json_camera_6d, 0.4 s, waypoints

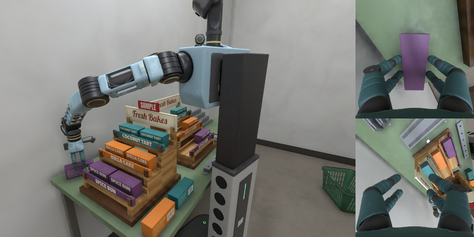R 99 -321 1248, -23 95 22, 34 29 -90, 54, tips 18 -35 131, 19 35 131, -19 34 131, -19 -35 131. L -500 230 906, 0 95 31, 54 26 -80, 50, tips 19 33 131, 19 -32 131, -19 -32 131, -19 32 130. Base. Camera 532, 0 -95 -31
{"right": {"position": [0.099, -0.321, 1.248], "rotation": [0.913, 0.131, 0.387, 0.338, 0.289, -0.896], "gripper": 0.054, "thumb": [0.018, -0.035, 0.131], "index": [0.019, 0.035, 0.131], "middle": [-0.019, 0.034, 0.131], "ring": [-0.019, -0.035, 0.131]}, "left": {"position": [-0.500, 0.230, 0.906], "rotation": [0.845, -0.169, 0.508, 0.535, 0.260, -0.804], "gripper": 0.050, "thumb": [0.019, 0.033, 0.131], "index": [0.019, -0.032, 0.131], "middle": [-0.019, -0.032, 0.131], "ring": [-0.019, 0.032, 0.130]}, "base": [0.000, 0.000, 0.000]}

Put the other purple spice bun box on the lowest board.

{"right": {"position": [0.099, -0.321, 1.248], "rotation": [0.913, 0.131, 0.387, 0.338, 0.289, -0.896], "gripper": 0.054, "thumb": [0.018, -0.035, 0.131], "index": [0.019, 0.035, 0.131], "middle": [-0.019, 0.034, 0.131], "ring": [-0.019, -0.035, 0.131]}, "left": {"position": [-0.500, 0.231, 0.906], "rotation": [0.845, -0.167, 0.508, 0.535, 0.260, -0.804], "gripper": 0.025, "thumb": [0.019, 0.022, 0.129], "index": [0.019, -0.016, 0.129], "middle": [-0.019, -0.016, 0.128], "ring": [-0.019, 0.016, 0.128]}, "base": [0.000, 0.000, 0.000]}
